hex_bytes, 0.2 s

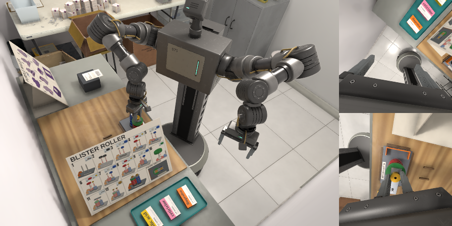R -97 945 795, 0 100 0, -54 0 -84, 25. L 320 775 513, 0 100 0, -86 0 50, 110. Base. Camera 1090, 6 75 66, 100 -8 0

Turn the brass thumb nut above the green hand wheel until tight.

800800800801802D35FEE800800800800800800000800800800
